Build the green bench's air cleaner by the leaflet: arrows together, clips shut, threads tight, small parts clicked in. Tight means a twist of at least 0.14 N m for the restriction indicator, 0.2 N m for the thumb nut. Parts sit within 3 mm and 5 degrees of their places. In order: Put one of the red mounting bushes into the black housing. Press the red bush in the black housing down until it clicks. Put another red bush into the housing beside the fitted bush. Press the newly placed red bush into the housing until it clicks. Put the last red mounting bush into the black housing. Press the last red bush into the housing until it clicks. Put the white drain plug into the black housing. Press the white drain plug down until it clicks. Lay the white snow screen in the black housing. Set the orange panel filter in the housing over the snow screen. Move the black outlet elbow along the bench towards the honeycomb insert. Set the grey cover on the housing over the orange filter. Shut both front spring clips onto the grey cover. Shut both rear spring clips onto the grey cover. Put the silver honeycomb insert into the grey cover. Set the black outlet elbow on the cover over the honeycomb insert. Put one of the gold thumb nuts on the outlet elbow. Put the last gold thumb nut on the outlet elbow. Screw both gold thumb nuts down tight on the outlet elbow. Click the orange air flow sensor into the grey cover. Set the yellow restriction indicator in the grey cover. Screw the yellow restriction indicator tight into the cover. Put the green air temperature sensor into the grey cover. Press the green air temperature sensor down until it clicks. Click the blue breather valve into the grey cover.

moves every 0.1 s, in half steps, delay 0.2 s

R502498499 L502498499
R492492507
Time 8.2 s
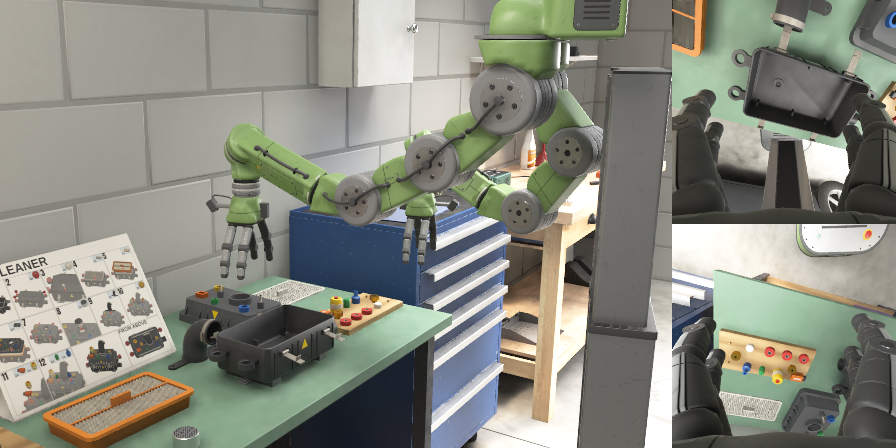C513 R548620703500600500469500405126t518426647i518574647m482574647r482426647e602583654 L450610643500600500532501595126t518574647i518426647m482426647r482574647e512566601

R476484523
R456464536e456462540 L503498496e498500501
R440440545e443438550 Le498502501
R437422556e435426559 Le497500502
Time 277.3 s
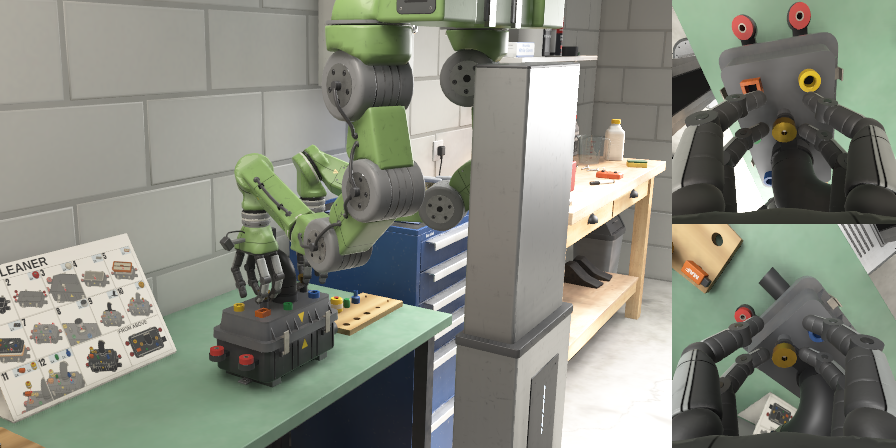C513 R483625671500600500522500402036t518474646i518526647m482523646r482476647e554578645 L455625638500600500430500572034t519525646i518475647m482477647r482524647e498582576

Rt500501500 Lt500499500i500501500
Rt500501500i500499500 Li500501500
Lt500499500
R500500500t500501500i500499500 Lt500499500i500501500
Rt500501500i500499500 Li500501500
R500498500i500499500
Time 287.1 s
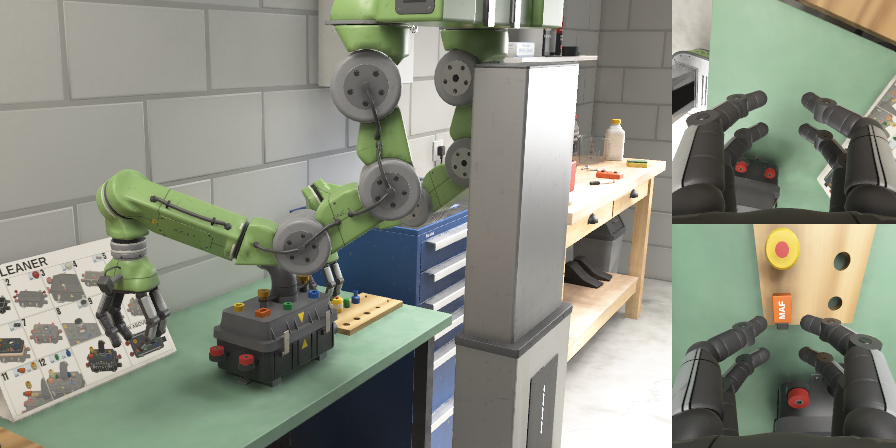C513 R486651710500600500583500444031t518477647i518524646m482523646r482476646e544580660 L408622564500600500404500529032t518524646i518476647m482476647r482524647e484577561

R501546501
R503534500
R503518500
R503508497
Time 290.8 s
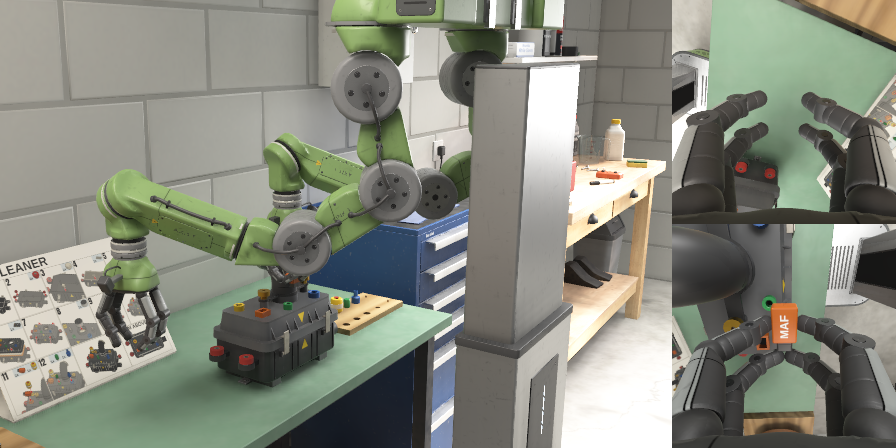C513 R470615630501600501582500442020t519483646i518519646m482508643r482492643e546571639 L408622564500600500404500529032t518524646i518476647m482476647r482524647e483577561

R449522489t500503499m500504502r500495502
R476512499t500502499i501496499m500504501r500496501
Ri501497499m500504501r500496501
Rt500502499i501498499
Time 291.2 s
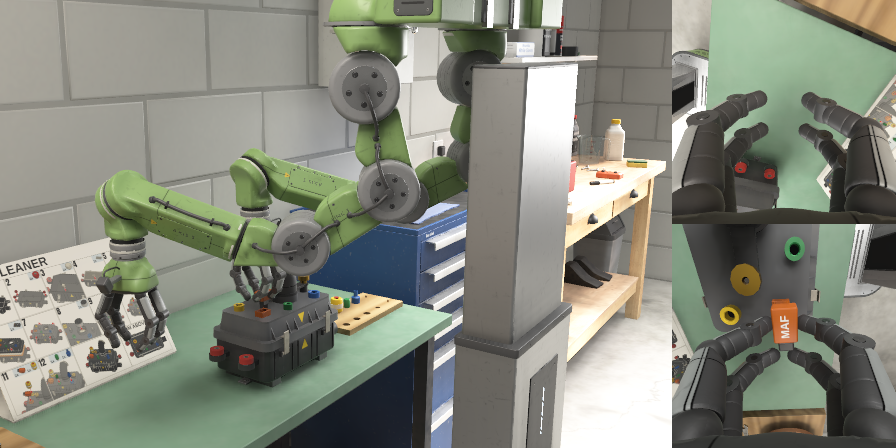C513 R456621625501600500582499442021t518483647i518519647m482511645r482487645e531573636 L408622564500600500404500529032t518524646i518476647m482476647r482524647e484577561

R503498500i500497499m500503501
Rr500498500
R501506501t500503499i500494498m500499500r500501499
R501514501t500504499i500492498m500497499r500503499
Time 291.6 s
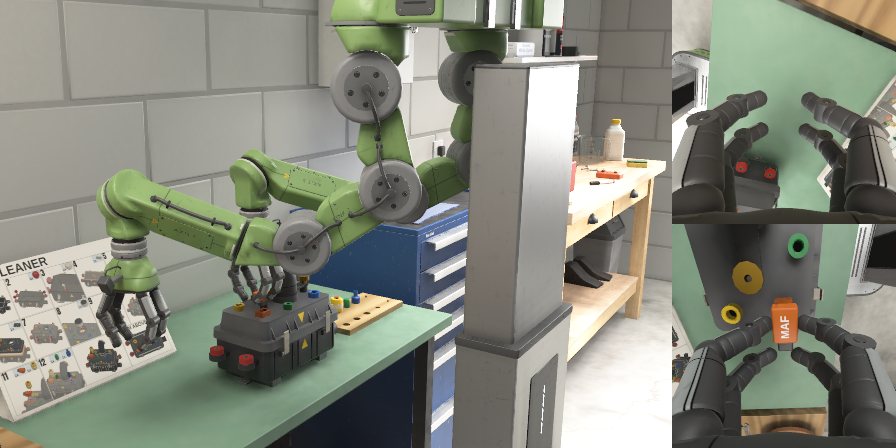C513 R456621625500600500582500442021t518483647i518520647m482515646r482484646e531573636 L409622564500600500404500529032t518524646i518476647m482476647r482524647e484577561

R503514503t500506498i500490497m500495498r500506498
R504512501t500507498m500495498
R504514501t500506498i500493498m500498499r500502499
R503518500t500504498i500495498m500501500r500499500
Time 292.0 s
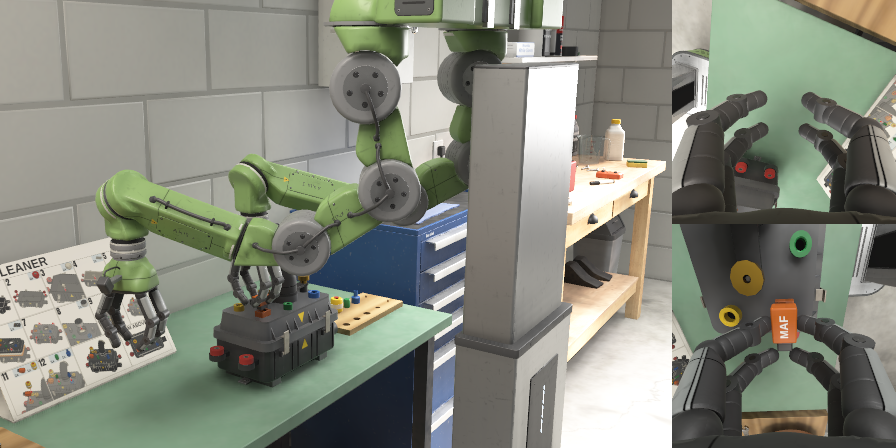C513 R456624625501600500582500442020t518483647i518518646m482512645r482488645e531574636 L408622564500600500404500529032t518524646i518476647m482476647r482524647e484577561

R503516500t500503499i500495499m500503501r500497501
R501514499i500496499m500504501r500496501
R501508499t500506499i500492498m500499500r500501500
Rt500509497i500487496m500492498r500507498
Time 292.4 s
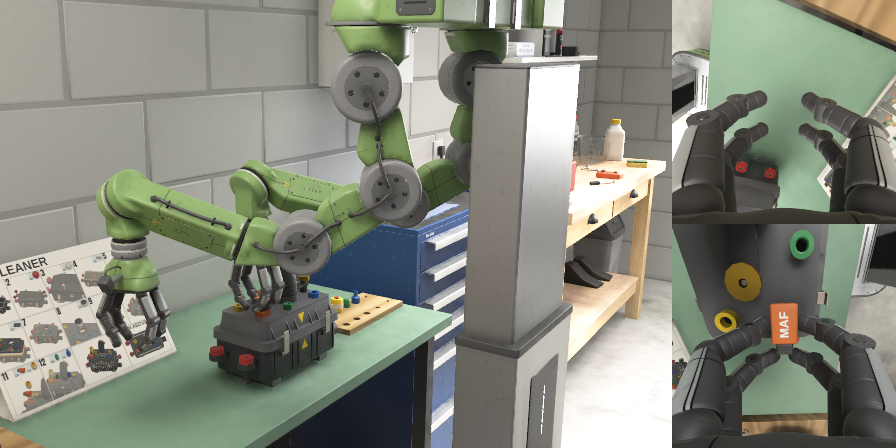C513 R456627625501600500582500442020t518483647i518519646m482513645r482487644e531575636 L409622564500600500404500529032t518524646i518476647m482476647r482524647e484577561

Ri500486495m500492497r500508497
Rt500507498i500489497m500497499r500503499
Rt500504498i500493498m500504501r500497501
R504502501t500503499i500495499m500506502r500494502
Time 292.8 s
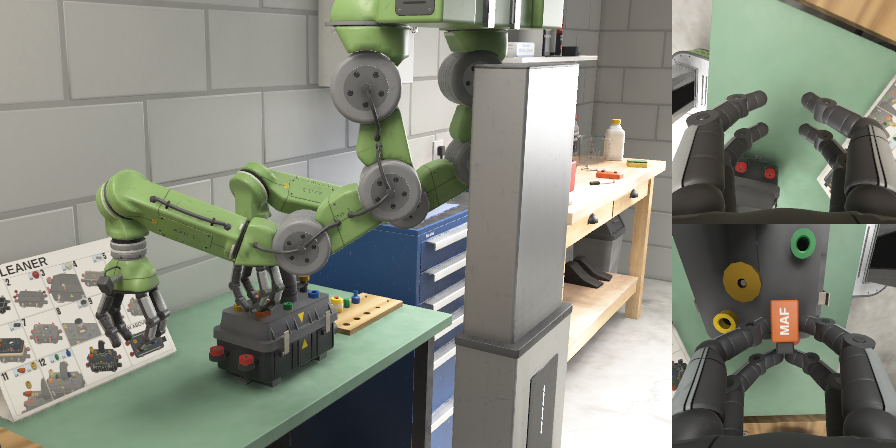C513 R456628625501600500582500442019t518484647i518519646m482507643r482492643e531575636 L408622564500600500404500529032t518524646i518476647m482476647r482524647e484577561

R507502504t500503499i500496499m500506502r500494502
Rt500503499
hold
Rt500505499i500493498m500499500r500501500
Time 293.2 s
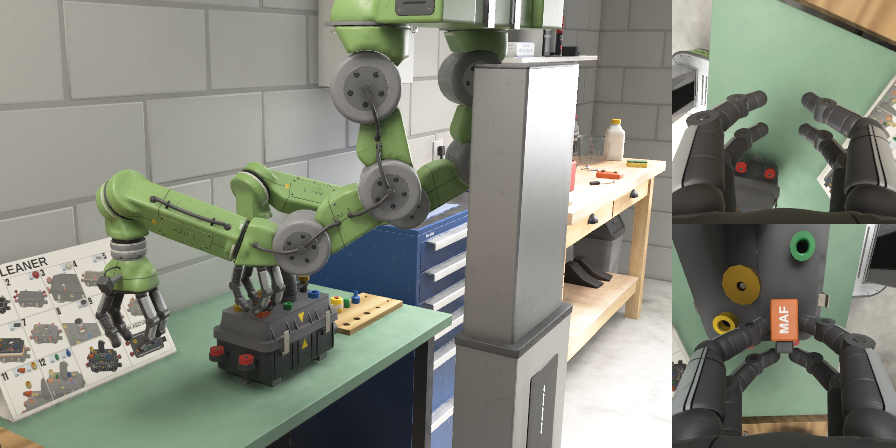C513 R456628625500600500582500442021t519483647i518519646m482513645r482487645e532576636 L408622564500600500404500529032t518524646i518476647m482476647r482524647e484577561

Rt500507498i500491497m500496499r500504499
Rt500506498i500492498
Rt500502500i500498500m500500499r500500499
Rt500499500i500501500m500503501r500497501
Rt500498500i500501500m500505501r500495501
Rt500497500i500502500m500505501r500495501
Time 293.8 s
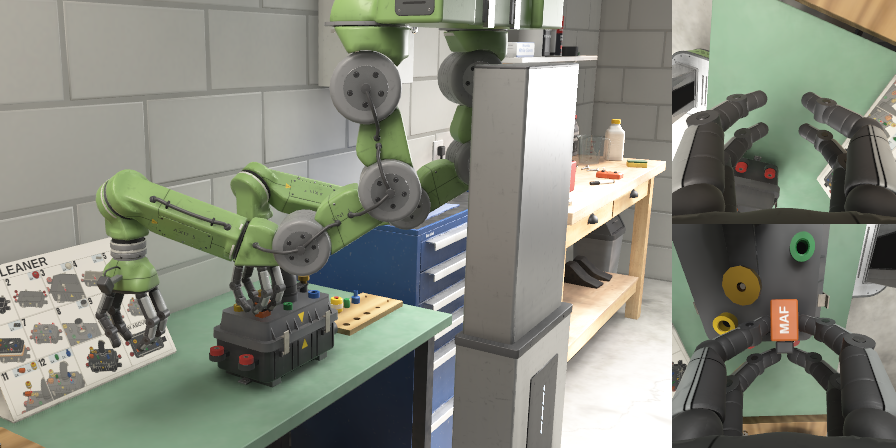C513 R456628625500600500582500442020t519483647i518519647m482511644r482489644e532576636 L408622564500600500404500529032t518524646i518476647m482476647r482524647e484577561

Rt500497500i500503500m500504501r500496501
Rt500495500i500505500m500506501r500495501
Ri500502500m500506501r500494501
Ri500501500m500506501
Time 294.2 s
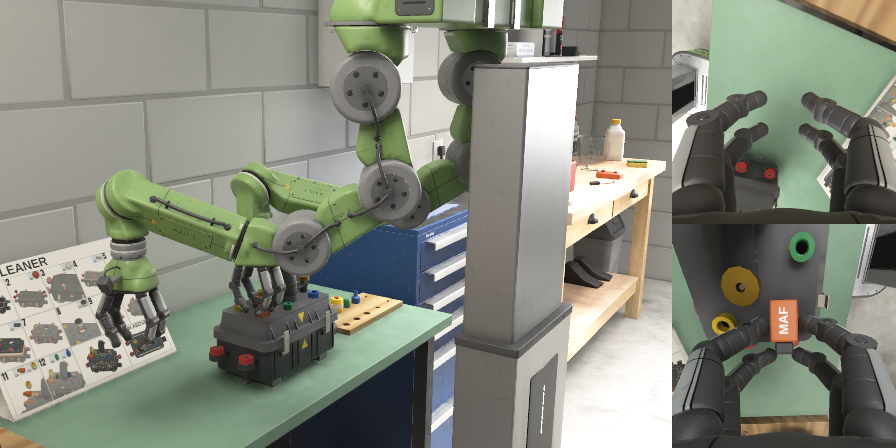C513 R456628625501600500582500442026t519480647i518521647m482516645r482484645e532576636 L408622564500600500404500529032t518524646i518476647m482476647r482524647e484577561

Rr500496501
hold
hold
Rr500499500
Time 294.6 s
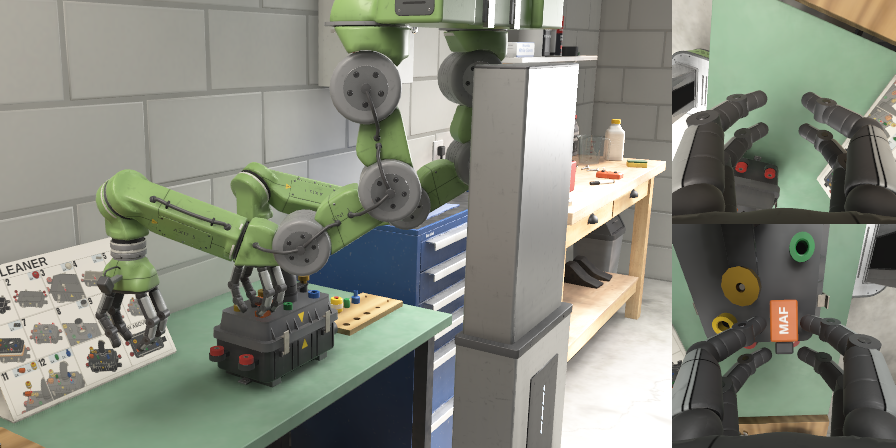C513 R456628625500600500582500442032t519476647i518524647m482523647r482478646e532576636 L408622564500600500404500529032t518524646i518476647m482476647r482524647e484577561

hold
R503498503t500501500
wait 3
R506490503
R507484504
R506488506
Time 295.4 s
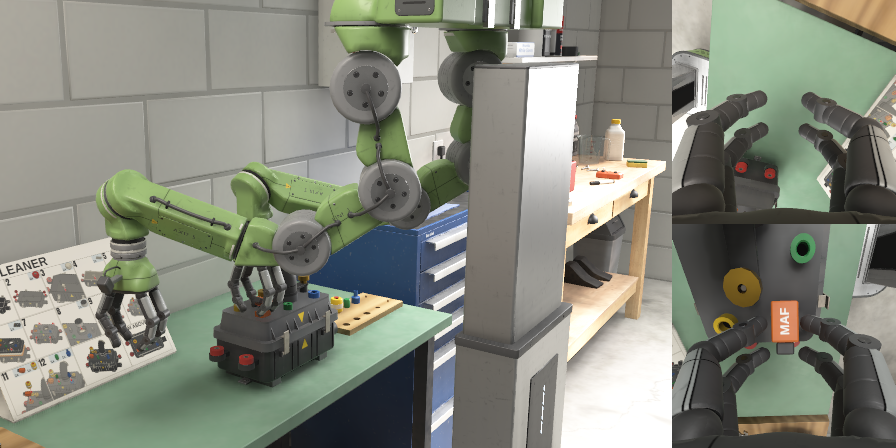C513 R456628626500600500582500442031t519477647i518524647m482523647r482477647e532576637 L408622564500600500404500529032t518524646i518476647m482476647r482524647e484577561

hold
hold
hold
Rt500506500i500495500m500495500r500505500
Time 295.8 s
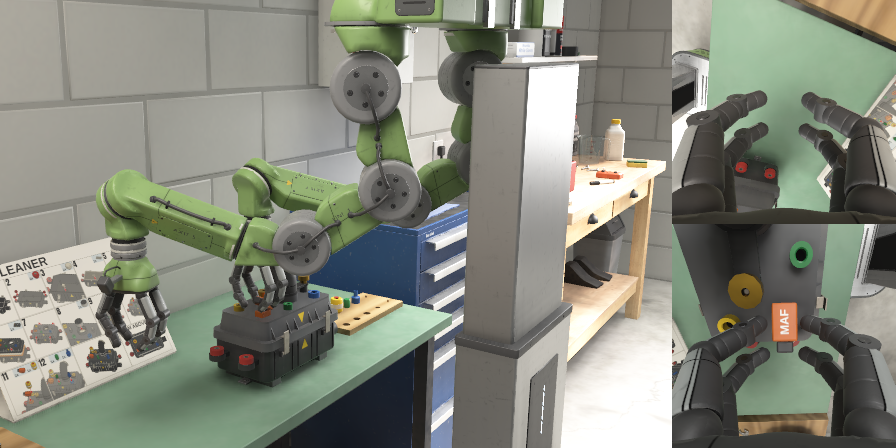C513 R457626627500600500582500442031t519477647i518524647m482523647r482477647e532575637 L408622564500600500404500529032t518524646i518476647m482476647r482524647e484577561

R503500500
Ri500495500m500495500r500505500
Rt500505498i500494498m500494498r500506498
Rt500512495i500484494m500485494r500515494
Rt500516493i500477490m500479491r500521491
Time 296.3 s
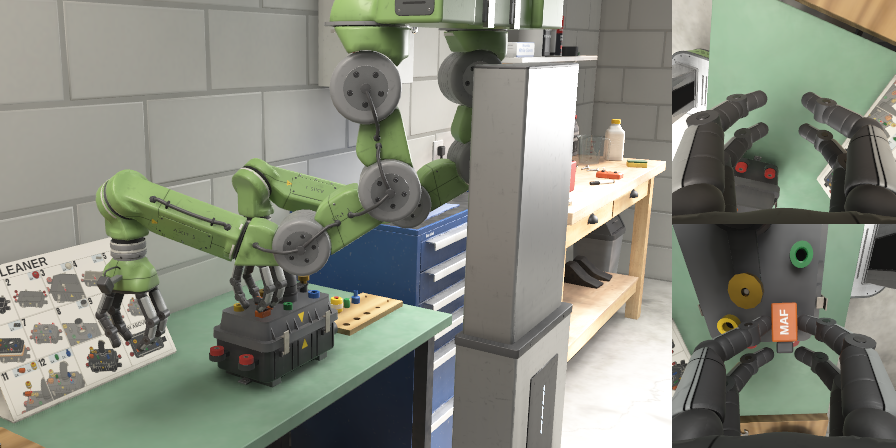C513 R457626626500600500582500442022t519482647i518520647m482518647r482481647e532575637 L408622564500600500404500529032t518524646i518476647m482476647r482524647e484577561

Rt500514495i500480492m500486494r500514494
Rt500512495i500482493m500494498r500506498
R503498500501500499500t500508497i500488496m500501501r500499501
R501498499508500494500t500506498i500491497m500503502r500497502
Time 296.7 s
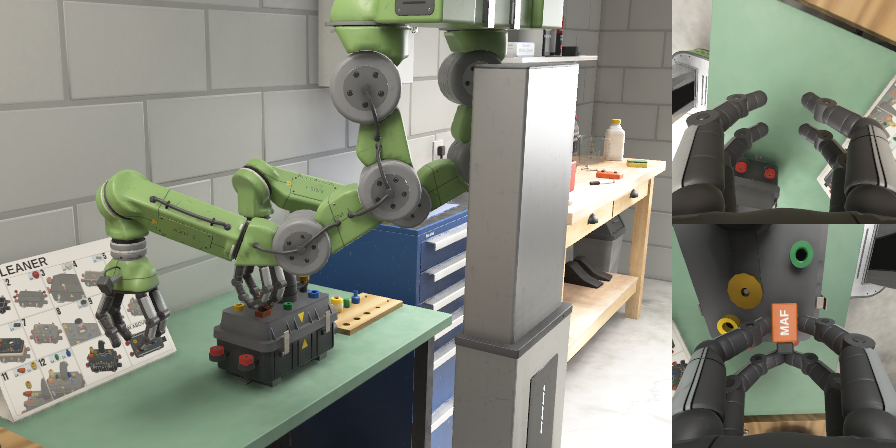C513 R457626626500600500582500442019t519484646i518518646m482506642r482494642e532575637 L408622564500600500404500529032t518524646i518476647m482476647r482524647e484577561

R500500497515500490500t500505499i500493498m500505502r500495502
R499502496521498484500t500504499i500494499m500505502r500495502
R499502493525500483500t500504499i500496499m500505502r500495502
R499504493525500483500t500503499i500496499m500504501r500496501
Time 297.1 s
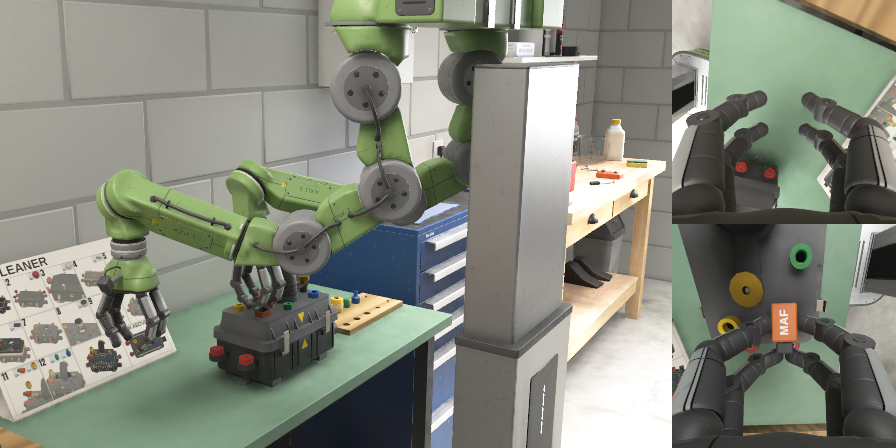C513 R457626626506600508582500442020t519483647i518519646m482509644r482490644e530573635 L408622564500600500404500529032t518524646i518476647m482476647r482524647e484577561

R499506493523500486500i500496499m500504501r500496501
R499506496518500487500t500502499i500497499
R500506497517500489500
R501506499516500490500t500503499i500495499m500499500r500500501
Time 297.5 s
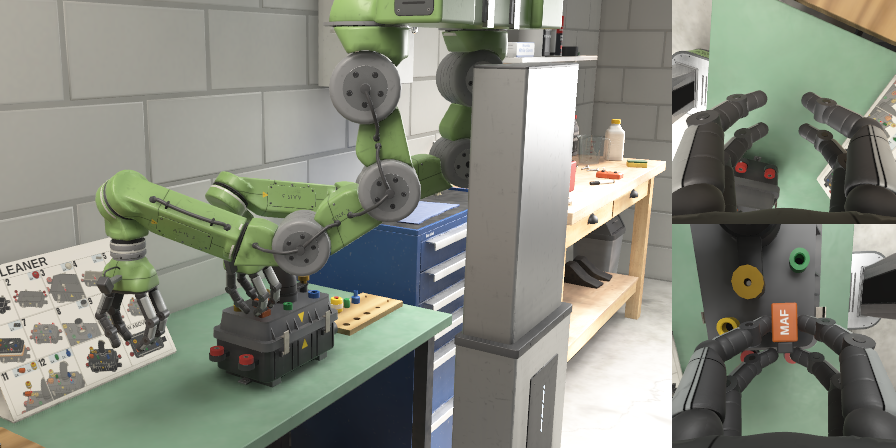C513 R456628625518595524582500442021t519483647i518519647m482514645r482485645e521568630 L408622564500600500404500529032t518524646i518476647m482476647r482524647e484577561

R501506496513500493500t500506498i500491497m500495498r500505498
R501504499t500508497i500487496m500492497r500508497
Ri500489496m500494498r500506497
R504498501500500500500t500506498i500491497m500499500r500501500
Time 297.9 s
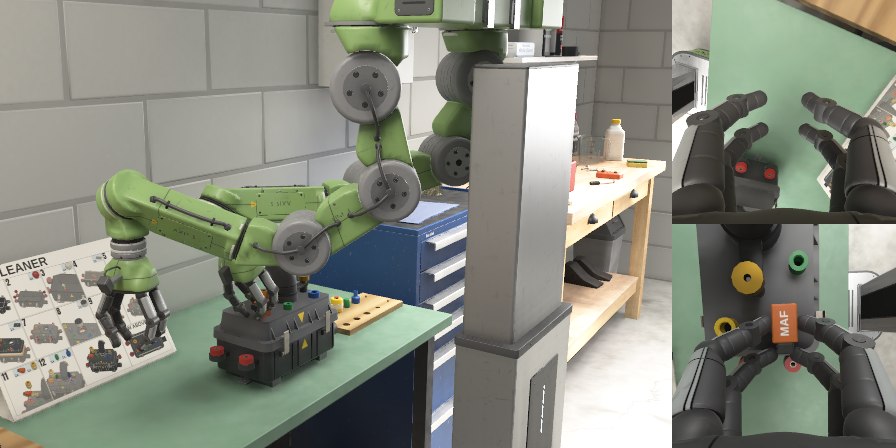C513 R456629625524591534582500442020t519483647i518519647m482512645r482487645e515565626 L408622564500600500404500529032t518524646i518476647m482476647r482524647e484577561

Rt500505499i500493498m500503501r500497501
R503498500t500504499i500494499m500504502r500496502
Rt500503499i500496499m500503501
Rt500501500i500498500m500499500r500501500
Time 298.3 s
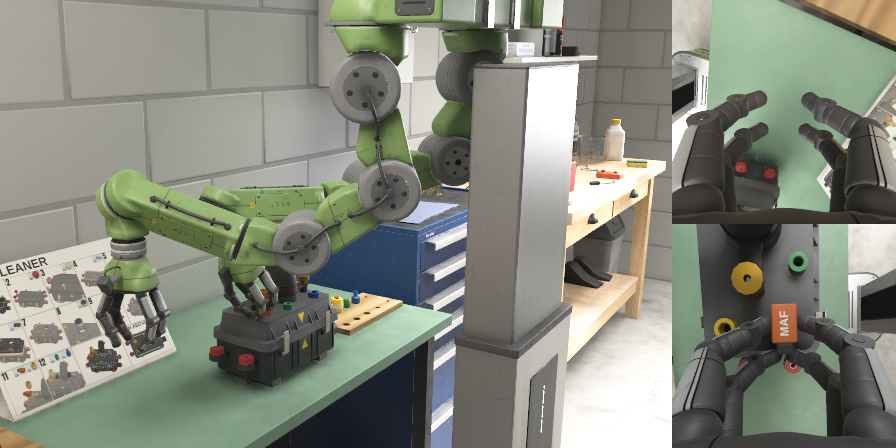C513 R456629625524591534582500442020t519483647i518519647m482510644r482489644e514564626 L408622564500600500404500529032t518524646i518476647m482476647r482524647e484577561

R503496500t500500499i500500499m500498499r500502499
Rt500499500i500501500m500499499r500501499
Rt500498499i500502499m500501499r500499499
Rt500497500i500502500m500502500r500497500
